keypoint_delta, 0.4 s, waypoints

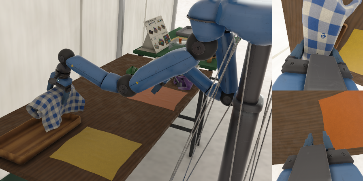R 165 718 1692, -45 87 22, 44 0 90, 36. L -333 677 1425, -24 96 12, 87 27 -41, 81. Base. Camera 1632, 3 40 92, 100 -7 0

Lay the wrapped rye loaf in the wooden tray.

R501500500 L501498500495499501503501498 B507515500
